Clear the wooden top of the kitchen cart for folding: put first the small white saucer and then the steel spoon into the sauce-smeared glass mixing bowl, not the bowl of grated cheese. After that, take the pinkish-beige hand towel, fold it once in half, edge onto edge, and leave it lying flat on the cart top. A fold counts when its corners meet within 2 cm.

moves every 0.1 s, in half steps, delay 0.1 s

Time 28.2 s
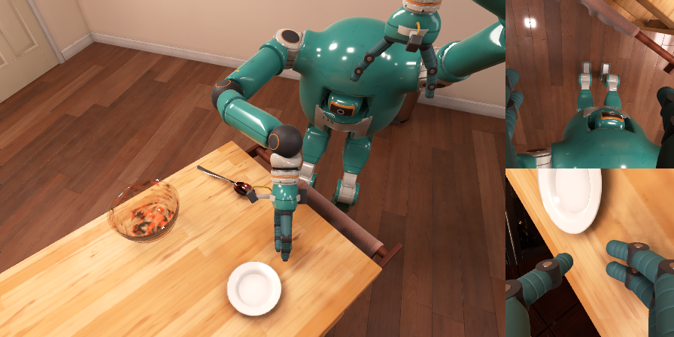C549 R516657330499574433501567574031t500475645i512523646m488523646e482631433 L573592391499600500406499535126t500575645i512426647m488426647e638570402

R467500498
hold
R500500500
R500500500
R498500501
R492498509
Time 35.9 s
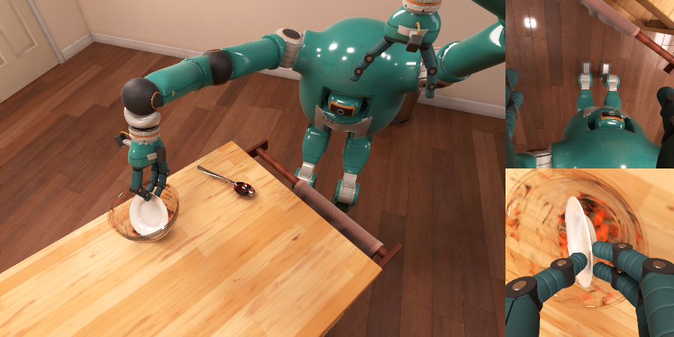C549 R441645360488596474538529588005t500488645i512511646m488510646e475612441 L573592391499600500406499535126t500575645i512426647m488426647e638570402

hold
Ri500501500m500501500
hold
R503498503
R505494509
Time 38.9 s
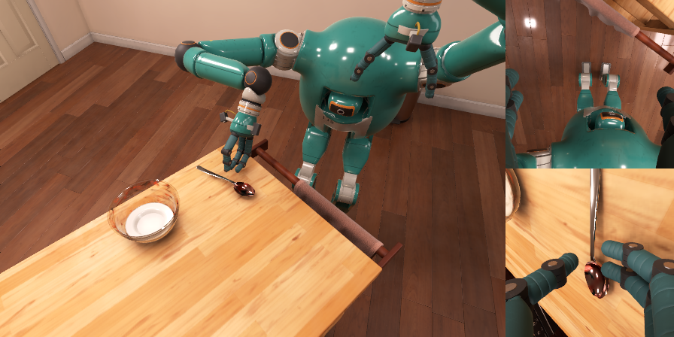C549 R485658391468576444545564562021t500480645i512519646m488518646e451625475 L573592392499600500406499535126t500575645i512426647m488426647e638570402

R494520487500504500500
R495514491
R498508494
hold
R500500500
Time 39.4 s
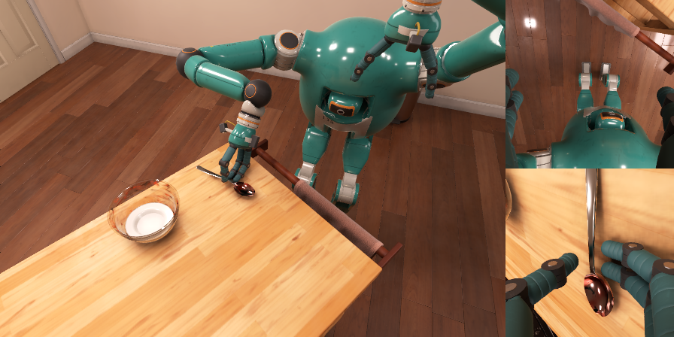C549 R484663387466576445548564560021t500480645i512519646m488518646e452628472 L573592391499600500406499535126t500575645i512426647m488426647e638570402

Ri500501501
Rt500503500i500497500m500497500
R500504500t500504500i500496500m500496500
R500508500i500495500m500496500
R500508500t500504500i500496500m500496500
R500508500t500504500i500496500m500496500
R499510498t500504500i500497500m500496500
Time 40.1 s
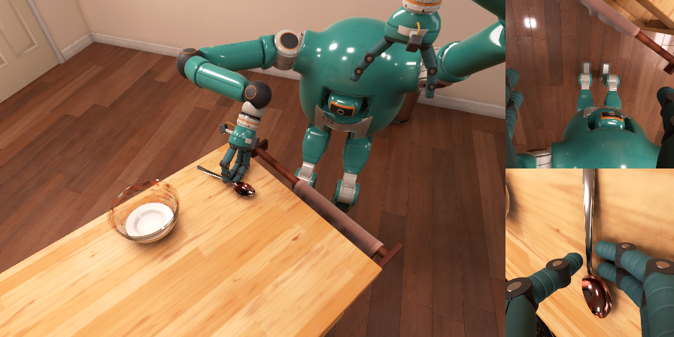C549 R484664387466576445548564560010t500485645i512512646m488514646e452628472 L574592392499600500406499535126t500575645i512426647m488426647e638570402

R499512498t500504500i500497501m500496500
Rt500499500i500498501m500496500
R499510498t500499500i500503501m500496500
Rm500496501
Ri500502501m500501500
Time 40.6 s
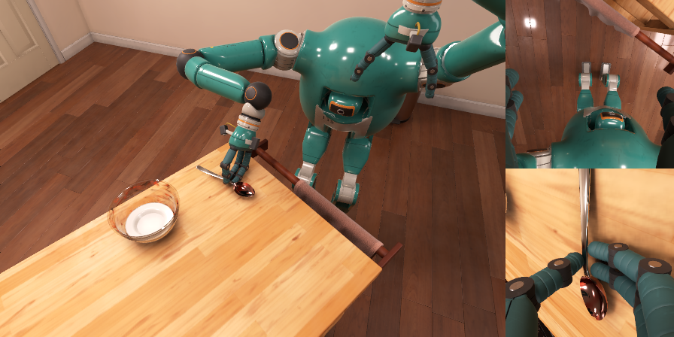C549 R484665387466576445548564560004t500485646i512506645m488507646e452629472 L574592392499600500406499535126t500575645i512426647m488426647e638570402

Rt500506498i500498500m500498499
R499506498t500511496i500495499m500495497
R499500498t500514494i500493497m500492496
R499494498
R499482498i500492497
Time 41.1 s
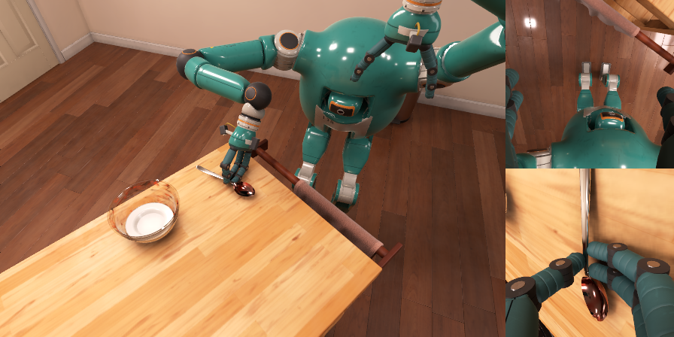C549 R484665387466577445548564560000t500488645i512505645m488505645e452629472 L573592391499600500406499535126t500575645i512426647m488426647e638570402

R500472500i500492497m500493497
R500468500t500510496
R500470500e503480497
R500482500
R500494500
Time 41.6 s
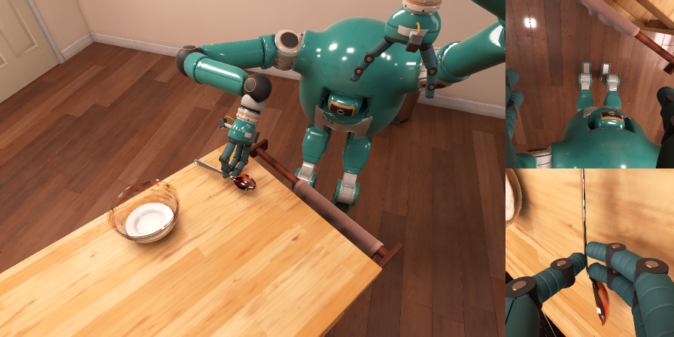C549 R484658387466576445547564560000t500489645i512504645m488505645e452626472 L573592391499600500406499535126t500575645i512426647m488426647e638570402

hold
hold
R485484491505500503500
R468466480509500508500
R448446468513500513500
R433434459518500516500
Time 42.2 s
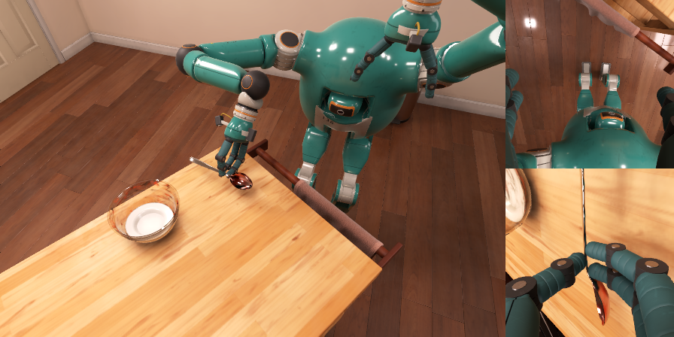C549 R481654385464577448546563562000t500489645i512504645m488505645e453624470 L573592391499600500406499535126t500575645i512426647m488426647e638570402

R427428456520500518500
R426432455521500519500
R422442453521500519500
R418452451518500519500
R411466449518500519500
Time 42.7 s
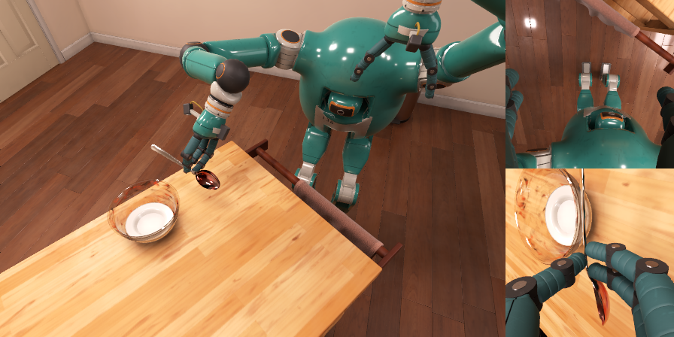C549 R461637373452579462536557574000t500489645i512504645m488505645e459616459 L573592391499600500406499535126t500575645i512426647m488426647e638570402

R409476446519500520500
R413486448518500519500
R418490451517500517500
R426494457513500515500
R438494463510500512500
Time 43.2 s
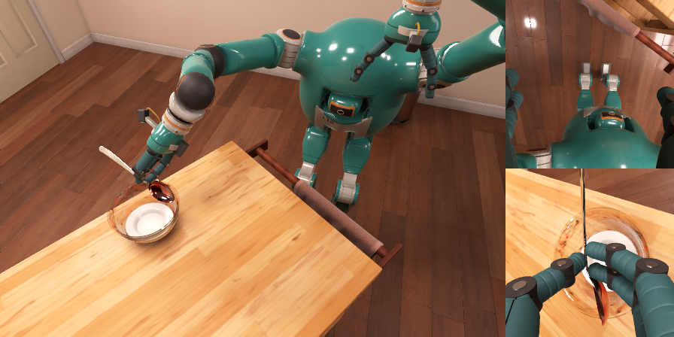C549 R438631360440577476528548583000t500489645i512504645m488505645e472611444 L573592391499600500406499535126t500575645i512426647m488426647e638570402

R460496476506500511500
hold
hold
hold
hold
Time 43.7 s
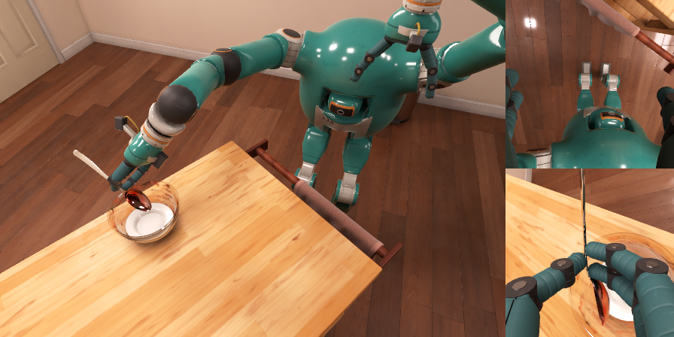C549 R429630355435574480525545586000t500489645i512504645m488505645e481610436 L573592391499600500406499535126t500575645i512426647m488426647e638570402

hold
R500530500
R500558500
R497570500
R500564500t500511495i500492496
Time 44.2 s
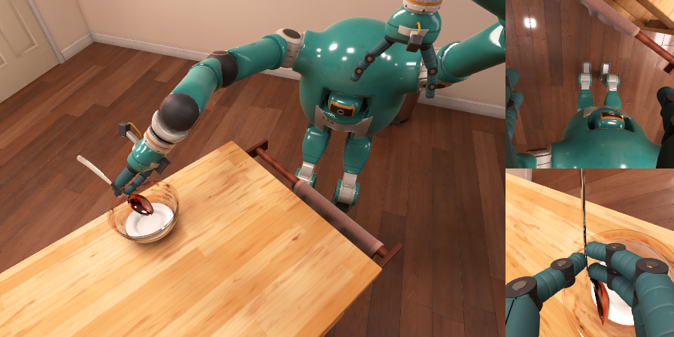C549 R429636355435573480525545585000t500489645i512504645m488505645e478613438 L574592391499600500406499535126t500575645i512426647m488426647e638571402

R501554502
R503544500t500508496i500494497m500495498
R500530500t500503499i500498499m500498499
R500522500t500499500i500501500m500501500
R500512500t500498500i500503500m500502500
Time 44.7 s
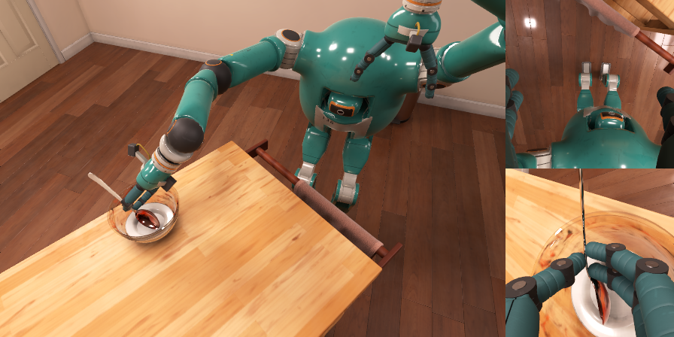C549 R429650355435573480525545585000t500488645i512504645m488505645e474620440 L573592391499600500406499535126t500575645i512426647m488426647e638571402

Rt500497500i500504500m500503500
Rt500496500i500504500m500504500
Rt500495500i500508501m500507500
Rt500498500i500508501m500507501
Ri500506501
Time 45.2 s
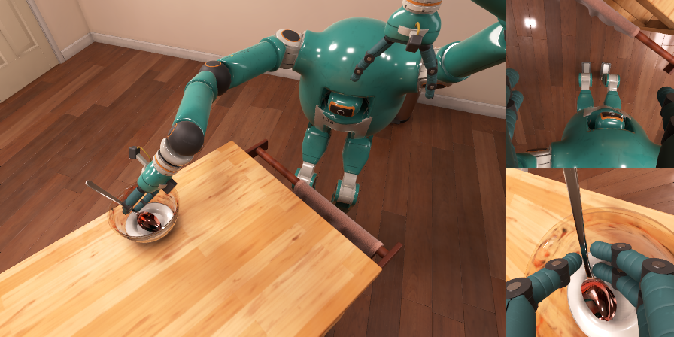C549 R429651355435573480525545585010t500483645i512510645m488511646e474621440 L573592391499600500406499535126t500575645i512426647m488426647e638571402

L500502500t500496500i500504500m500504500
R506494501 L501512494502496499500t500488500i500512500m500512500
R511488504m500501500 L501524486503490500500t500488500i500512500m500512500
R519478510 L501540479506484501500t500490500i500511500m500511500
R528468516i500501500 L501550473506478501500t500493500i500511500m500511500
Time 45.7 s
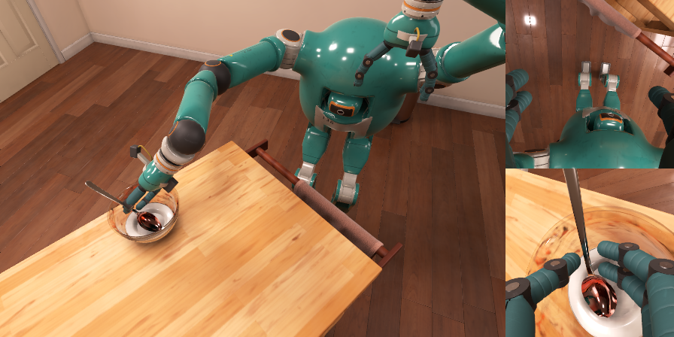C549 R430650355435573480525545585016t500483645i512515646m488516646e473620440 L574595390499600501405499532111t500565646i512437647m488437647e639572401

R540458527502500499500 L501554470506476501500t500495500i500511500m500511500
R549452537502502496500t500496500i500505500m500505500 L501556470506476501500t500495500i500511500m500511500
R566456539501504492500t500487500i500513500m500513500 L500556472506478501500t500494500i500511500m500511500
R580464535503508487500t500483500i500517500m500517500 L501556473506478501500t500492500i500511500m500511500e511518485
R594470532506512482500 L501556470507476499500t500491500i500511500m500511500e513518487
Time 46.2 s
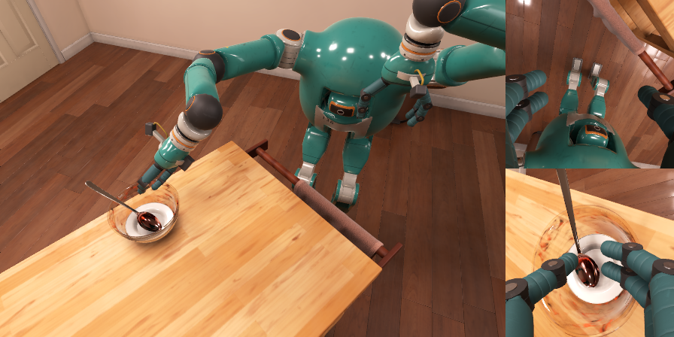C549 R442639363437575481527545585026t500478645i512521646m488521646e469615446 L574609383498600506401497512085t500555646i512453647m488453647e642578396

R601474528506512479500e522460489 L501554470507476499500t500491500i500505500m500505500
R603478527506512479500i500503500e525446495 L501556470506478501500t500491500i500505500m500505500
R602478530506514479500e527446496 L503556472506478501500t500491500i500504500m500504500
R602480530506514479500e529448497 L503554472507476502500t500492500
R601486528505514478500e530446499 L501556470506476501500t500497499i500504499m500504499
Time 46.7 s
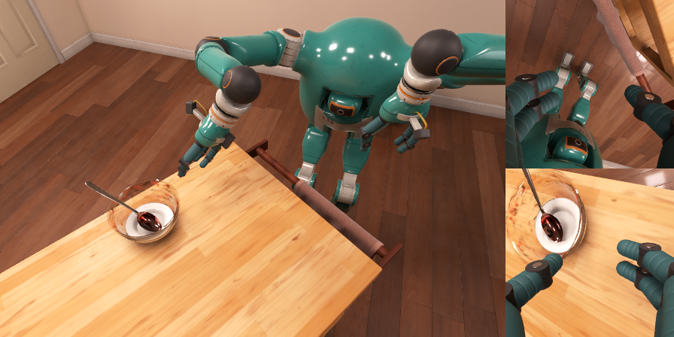C549 R469632372449585491543535583052t500465645i512534646m488534646e474604445 L574624375496599512401497490061t500541646i512464647m488464647e645584392

R598494528505514478500e528452500 L501556470506478501500t500489498i500511498m500511498
R595504528505512478500e525458502 L500556472506478501500t500497499i500502499m500502499
R593518527506512479500e523466502 L501556470506476501500t500499500i500498500m500498500
R591530526505514478500e521470501 L501556470507476499500i500495501m500495501
R588542526505514478500e513488497 L501556470506478501500
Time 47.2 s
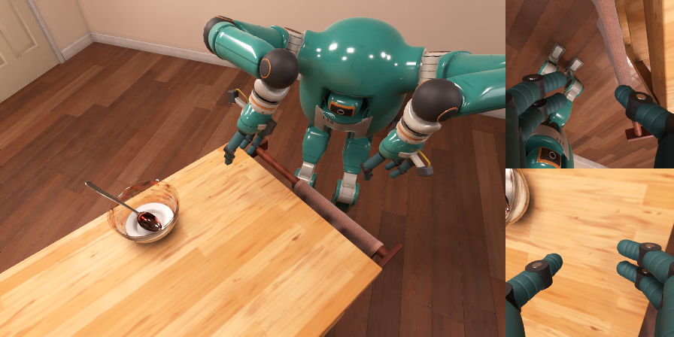C549 R495632380465594500558522579052t500465645i512534646m488534646e481592445 L574639367493598517405498469047t500534645i512469646m488469646e646591388

R586552525505512478500e505506491 L500556472506478501500
R584560524506512479500 L501556470506478501500
R582564523506512479500 L500558469506480501500t500501500
R576570523505512481500 L502560467506480501500
R572576521503510482500 L500560466506480501500
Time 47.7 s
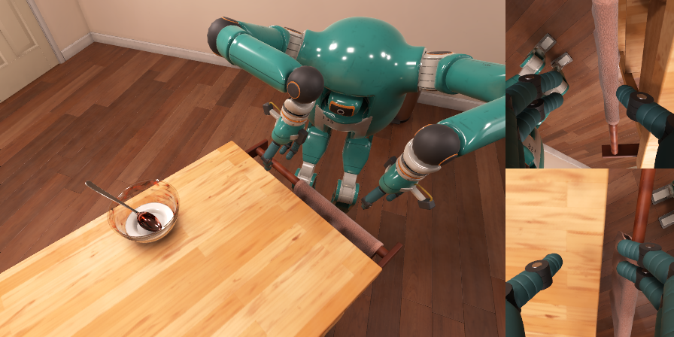C549 R518647387483598508570506572052t500465645i512534646m488534646e484594442 L574654359489597521413501450051t500535645i512466647m488466647e646598384

R562582519503508485500 L500560466504482499500
R555586517504508486500 L502560467503484500500
R541574512502506490500 L501548473503486500500
R530554509501504492500 L501534479503490500500
R515526506 L500516490
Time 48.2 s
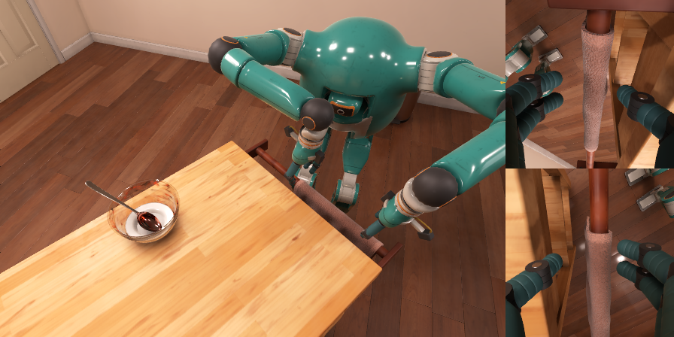C549 R535668392496599512575495566052t500465645i512534646m488534646e483603437 L575670350485596523423503437052t500535645i512466647m488466647e644607381

L500506497
R500500500500500500500
hold
R502502499 L500502500
R503516497 L500518500
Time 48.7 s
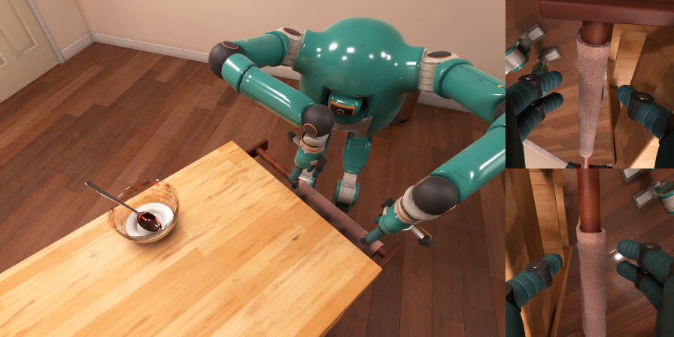C549 R537671393498599512576493565052t500465645i512534646m488534646e483605437 L575672349485596523424504435052t500535645i512466647m488466647e643608380

R507534496 L500534500
R507540496 L500538500
R506534498 L502534499
R503530500 L500532500e500508500
R501530502 L500528500
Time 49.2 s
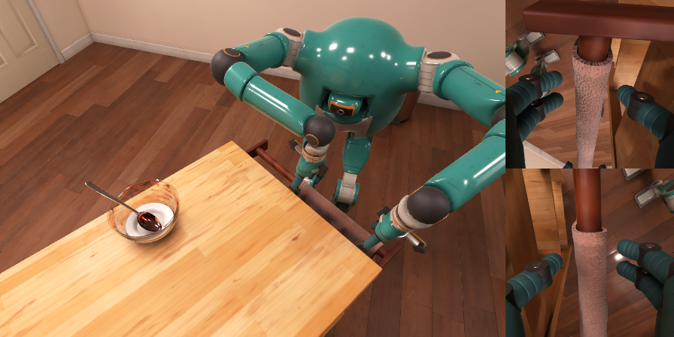C549 R539679392498599512576493565052t500465645i512534646m488534646e484609435 L575680349485596523424503435052t500535645i512466647m488466647e643612379

L500516500
R500504500 L500504500
hold
hold
Rt500504500i500496500m500496500 Lt500496500i500504500m500504500
Rt500505500m500495500 Lt500495500i500505500m500505500
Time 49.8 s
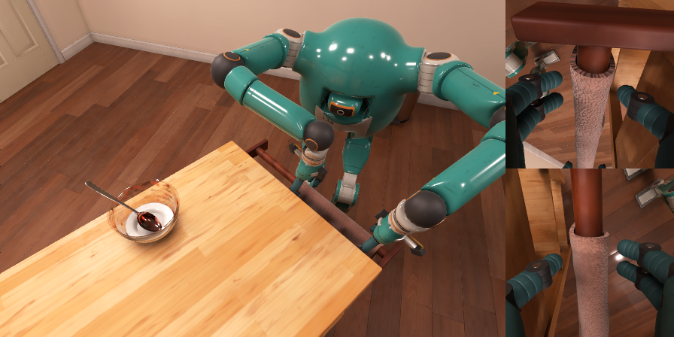C549 R539683392498599512576493565052t500465645i512534646m488534646e484611434 L575683349485596523424503435052t500535645i512466647m488466647e643613379

Rt500505500i500496500m500495500 Li500505500m500505500
Rt500505500i500496500m500495500 Lt500496500i500505500m500505500
Rt500505500i500496500m500495500 Lt500496500i500505500m500505500
Rt500505500i500496500m500495500 Lt500496500i500505500m500505500
Rt500505500i500496500m500495500 Lt500496500i500505500m500505500
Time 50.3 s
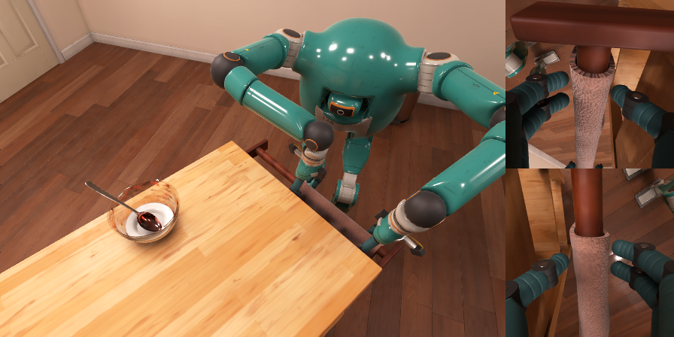C549 R539683392498599512576493565038t500472645i512528646m488527647e484611434 L575683349485596523424503435038t500529645i512473647m488473647e643613379

Rt500505500i500496500m500495500 Lt500496500i500505500m500505500
Rt500505500i500496500m500495500 Lt500496500i500505500m500505500
Rt500505500i500496500m500495500 Lt500496500i500505500m500505500
Rt500506500i500496501m500494500 Lt500495500i500506500m500506500
Rt500501499i500495500m500493499 Lt500495500
Rt500501499i500494500m500497499 Lt500499499i500507499m500507499
Ri500493499 Lt500499499i500508499m500503499
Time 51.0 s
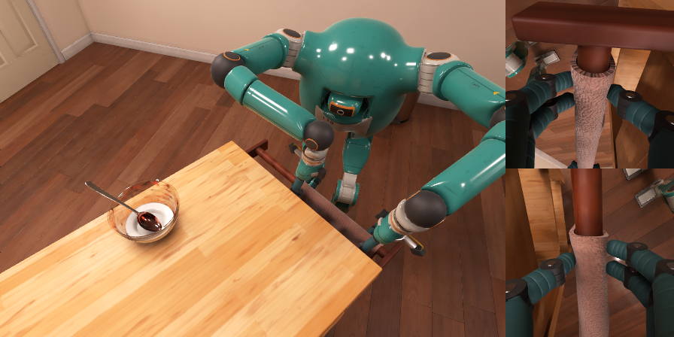C549 R539682392499599512576493565028t500477646i512523647m488523648e484611434 L575683349485596523424503435028t500524646i512479648m488479648e643613379

Ri500493499 Lt500496499i500504499m500504499
Ri500497499m500497499 Lt500492498i500506498m500506498
Rt500506498i500494498m500494498 Lt500489497i500509496m500509497
Rt500509497i500492497m500492497 Lt500488497m500510497
Rt500510497i500490497m500491497 L499500498
R497496497 L499496498
R497492497 L499492498
R497490497 L499488498
R499490498 L499486498
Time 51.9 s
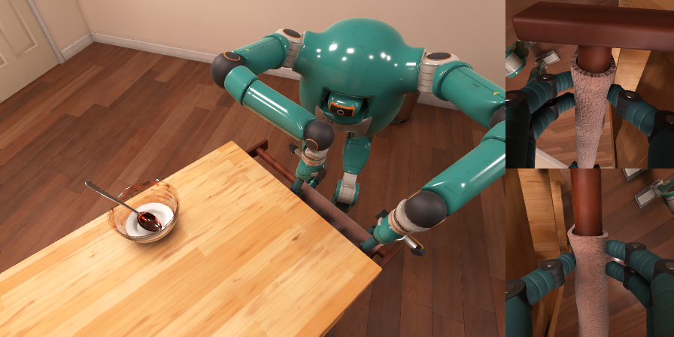C549 R539682392498599513576493565026t500479645i512522647m488522647e484611434 L575683349485596524424504435027t500524646i512480648m488480648e643613379

R499490498 L499484498
R499490498 L499486498
R496492498t500506498m500492498 L499492498i500510497
R497492500t500505499i500495499 L500496500
R499490498i500496499m500495499 L500494500t500494498i500509498m500504499
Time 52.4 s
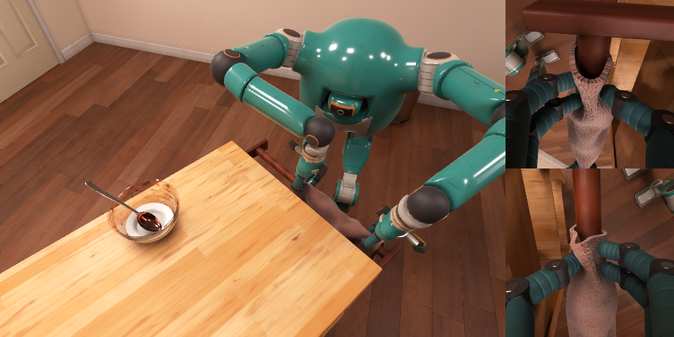C549 R538679392499599512576493565013t500485643i512515645m488517645e484610434 L575679349484596523424503435016t500517644i512482646m488486646e643611380

R499488498t500503499i500496499m500495499 L500490500m500504499
R500486500t500503499 L499486498i500508498
R500482500i500497500m500497500 L499484498t500497499m500503499
R500480500 L500484500i500505499
R500480500t500502500m500497500 L500482500
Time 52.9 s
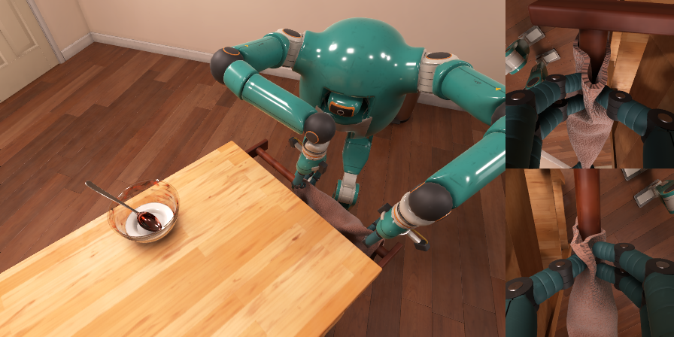C549 R538676392498599512576493565005t500489643i512510644m488511645e484608435 L575676349485596523424503435004t500512643i512490645m488491645e643610380

R500482500t500503500i500498500 L500480500t500497500m500502500
R499484498i500498499m500497499 L500482500
R500490497t500504499i500497499m500497499 L500490500i500503499m500503499
R502496499i500496499 L500496500t500497499m500504499
Rm500496499 Lt500496499i500504499
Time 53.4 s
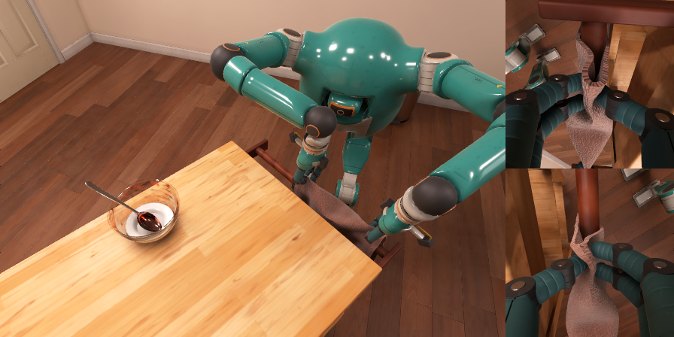C549 R538671392498599512576493565002t500490643i512509645m488510645e484606435 L575672349485596523424503435002t500511643i512491645m488491645e643608380

hold
Rt500504499
Li500504499m500504499
Ri500496499m500496499
hold
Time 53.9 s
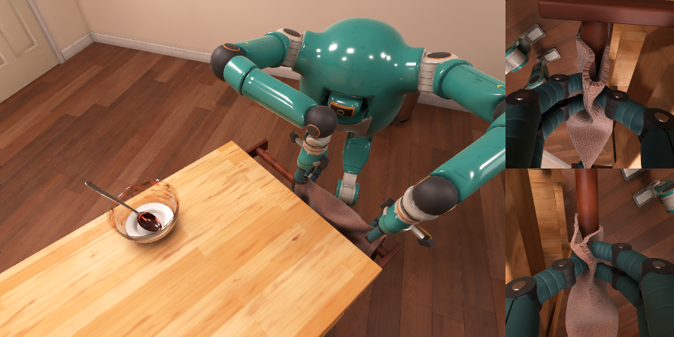C549 R538671392498599512576493565002t500490644i512509645m488510645e484606435 L575672349485596523424503435002t500511644i512492646m488492645e643608380

Lt500495498i500505498m500505498
Rt500505498
Ri500495498m500495498
hold
hold
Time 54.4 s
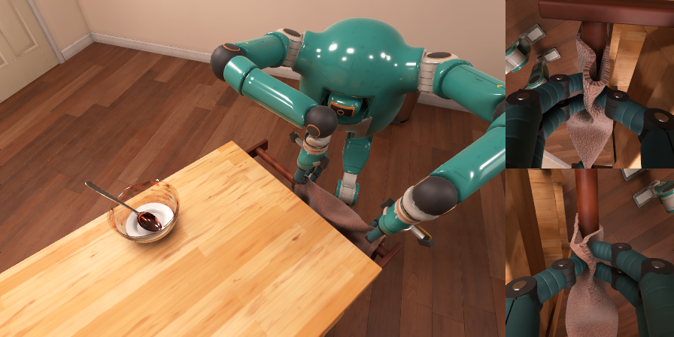C549 R538671392498599512576493565001t500490644i512509645m488509646e484606435 L575672349485596523424503435002t500511644i512492646m488492645e643608380

hold
hold
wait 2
R498480501495500507500t500507497i500494498m500494498 L500480500495498507500t500493497i500506498m500506498
R498456501489500512500t500511495i500490496m500491496 L502458499489498512500t500489495i500510496m500509496
R498428501482500520500t500512494m500490496 L503430497484500518500t500488495m500510496
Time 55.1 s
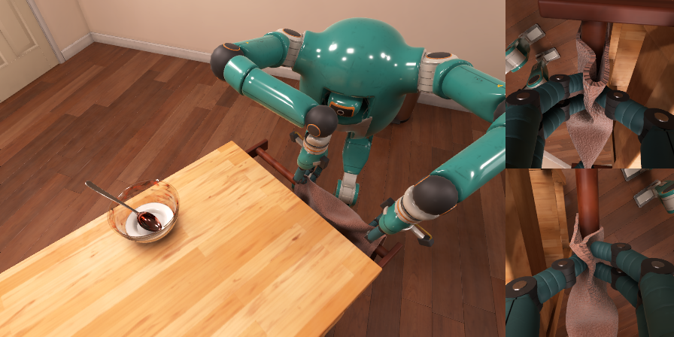C549 R538670392497599511576495565001t500490644i512508645m488509646e485605436 L574671349483596522424501435001t500511644i512492646m488492645e644608381

R497412503478500526500 L502414496481500524500e555460522
R494404499476500530500t500512494 L499404496478500526500i500510496
R494406499476500530500 L499406496476500528500t500488494m500510496
R493408495477498529500i500491496 L498408494476500528500t500487494
R491410492476498528500 L496408493476498528500
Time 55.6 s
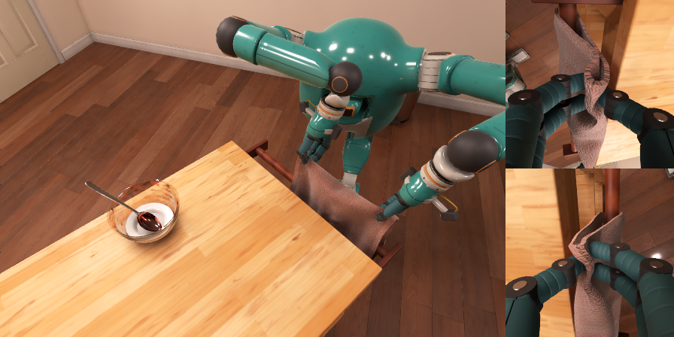C549 R536647391474596491573526563000t500490644i512507645m488508645e490589440 L574648347463593504427473437000t500511644i512494646m488493645e658598386

R488412489475496529500 L494412492478496526500
R484412487475496529500t500513494e528450524 L492412491476496528500
R482416481476494528500e523454525 L490416488476494528500
R477420475476494528500 L487420485476494528500
R469432469476492525500 L481432480476492525500
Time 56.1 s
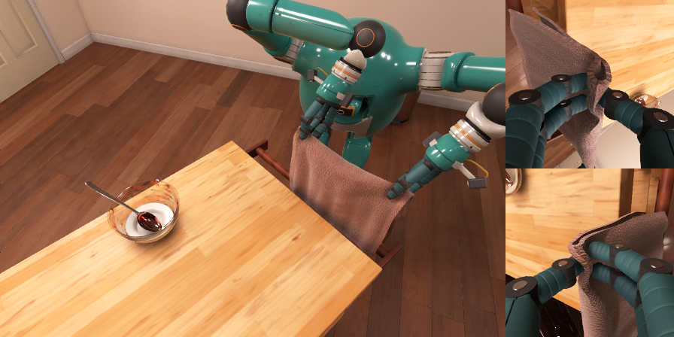C549 R532623387452582469561557556000t500490644i512507645m488508645e497576446 L572624344441579483440443444000t500511644i512494645m488494645e669594392

R463444461477490522500 L474444475477490522500
R452456451477488522500 L467456470478488521500
R444468442478486521500 L464470465480486519500e491490502
R437482436480484517500i500491497 L457484460480484517500
R430494428480484514500 L452492454480484514500
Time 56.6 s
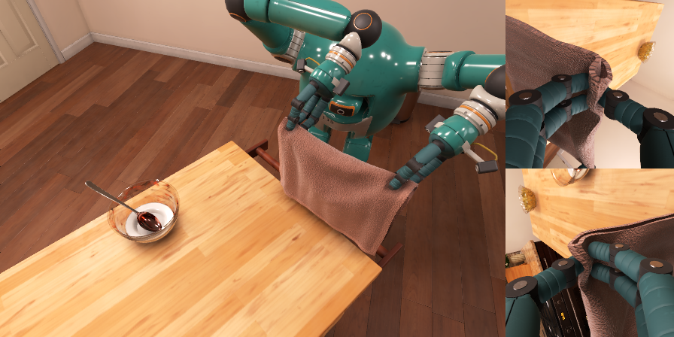C549 R521608375441562448542578546000t500490644i512507645m488507645e495574450 L565609337430560462458422454000t500511644i512494645m488494645e669592394

R426498423480482514500 L448498450480482514500
R426500423481482515500e453540500 L448502450480482514500
R426500423482482512500m500491496 L448500452482482512500
R426502423482482512500 L448500452482482512500
R428502425482484512500 L448502452482484512500
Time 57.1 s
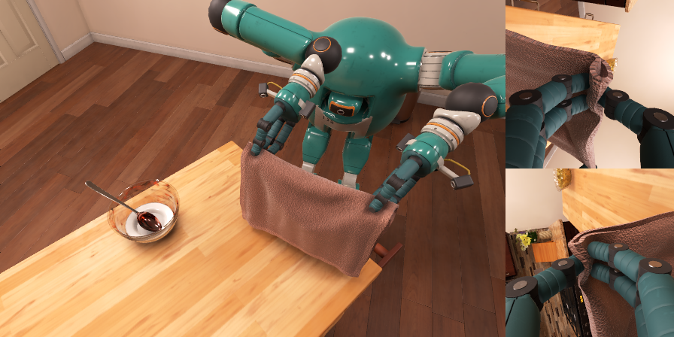C549 R502607354444544430525590537000t500490645i512506645m488507645e484582450 L551608323431543441475410463000t500511645i512494645m488494645e658591390

R430502425482484510500 L446502451483484511500i500509496
R433504425484484508500 L446502451484484508500e432516484
R435506427484486508500e485532491 L446502451484486508500e430520485
R434506430485486507500e491532486 L448502452484488508500e430526485
R437504430484486506500t500514493e495534481 L448504452485488507500
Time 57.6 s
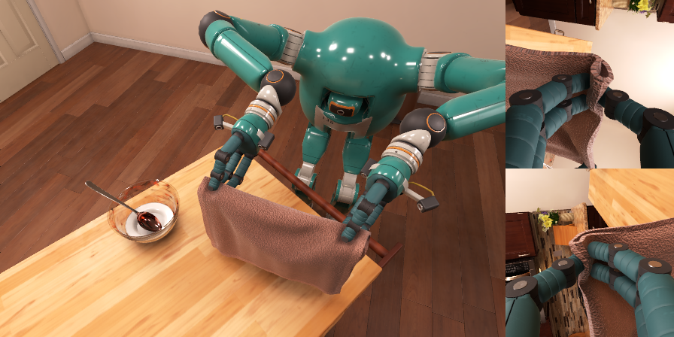C549 R483607334451528417512596525000t500490645i512506645m488507645e477592449 L537608310437527427488404475000t500511645i512495645m488494645e641594385

R436506428484486506500e499538477 L445506452484486506500
R437506427485488504500 L445504452484486506500
R437506427485488504500 L445504452485488507500
R443506431485488504500 L448504452487488506500
R451506444487490503500 L457504460488490505500
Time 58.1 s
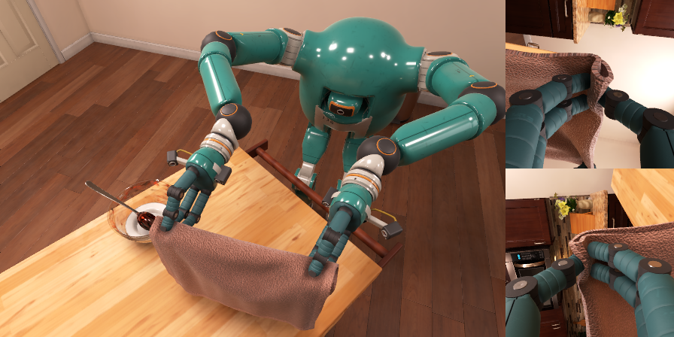C549 R467608314460514409504599513000t500490645i512506645m488507645e479603441 L522609297445513418496401487000t500511645i512495645m488495645e618604384

R466504458491492502500 L468502474490494503500
R484500477 L486500486494496502500
R496498493497498500500
hold
hold
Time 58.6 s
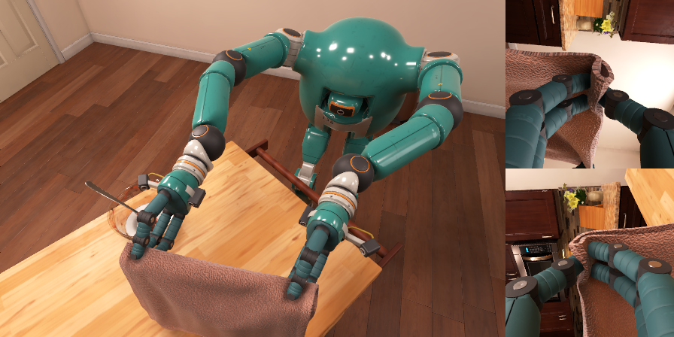C549 R459609305465507406502600507000t500490645i512506645m488507645e485610434 L516610290449507414499400493000t500511645i512495645m488495645e603611387

hold
hold
hold
hold
hold
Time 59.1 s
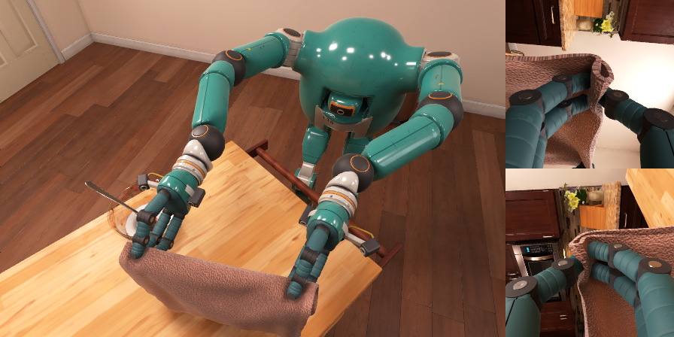C549 R459609305465507406502600507000t500490645i512506645m488507645e485610434 L516610290449507414499400493000t500511645i512495645m488495645e603611387

hold
hold
hold
hold
hold
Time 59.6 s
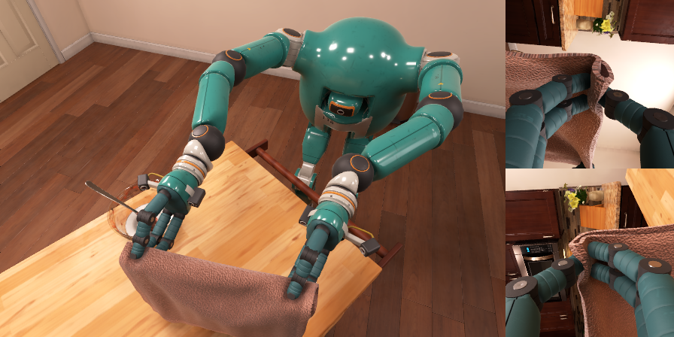C549 R459609305465507406502600507000t500490645i512506645m488507645e485610434 L516610290449507414499400493000t500511645i512495645m488495645e604611387

hold
hold
hold
hold
hold
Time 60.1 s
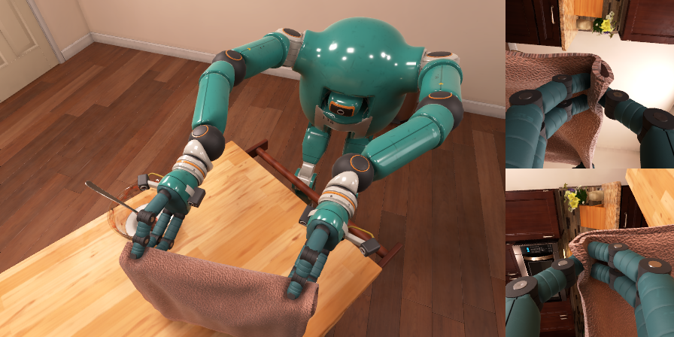C549 R459609305465507406502600507000t500490645i512506645m488507645e485610434 L516609290449506414499400493000t500511645i512495645m488495645e604611387

hold
hold
hold
hold
hold
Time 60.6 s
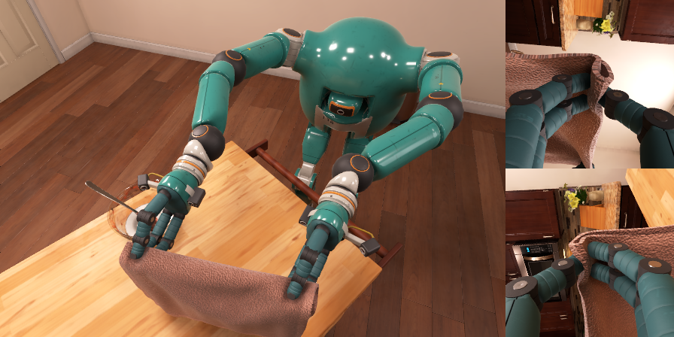C549 R459609305465507406502600507000t500490645i512506645m488507645e485610434 L516609290449507414499400493000t500511645i512495645m488495645e604611387

hold
hold
hold
hold
hold
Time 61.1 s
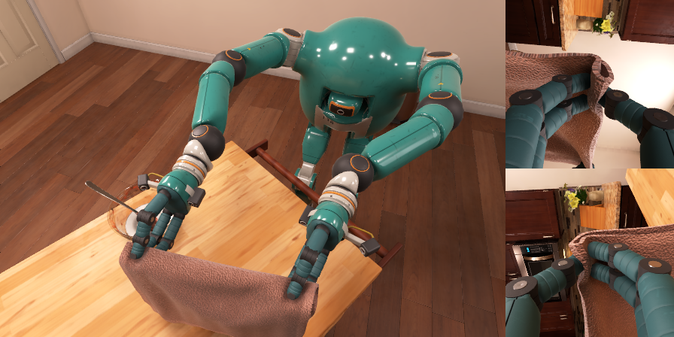C549 R459609305465507406502600507000t500490645i512506645m488507645e485610434 L516610290449507414499400493000t500511645i512495645m488495645e604611387

hold
hold
hold
R504508515503500500500 L503508513504500499500
R509516529507500499500 L509518529509500498500
